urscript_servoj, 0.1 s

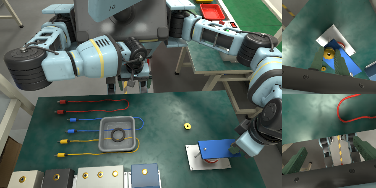R joints 144 6 -93 122 105 -79 115, 305 33 47, 0 1 -100, 0 -100 -1, 110. L joints 140 40 -90 69 97 -102 -118, 628 323 129, 0 -1 -100, 54 -84 0, 24. Torso joints 264. Base. Camera 739 -3 644, -55 8 -83, 11 99 2
servoj([2.5209, 0.1022, -1.6265, 2.1346, 1.8375, -1.3746, 1.9996]) # right
rq_move(0) # right
servoj([2.4479, 0.7032, -1.5780, 1.2014, 1.7009, -1.7834, -2.0588]) # left
rq_move(199) # left
set_torso([0.264])
set_base([0.000, 0.000, 0.0000])

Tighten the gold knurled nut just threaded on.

servoj([2.5191, 0.1023, -1.6287, 2.1356, 1.8350, -1.3727, 2.0003]) # right
servoj([2.4424, 0.7050, -1.5719, 1.2099, 1.6948, -1.7832, -2.5365]) # left
rq_move(255) # left
set_torso([0.265])
set_base([0.000, 0.000, 0.0002])
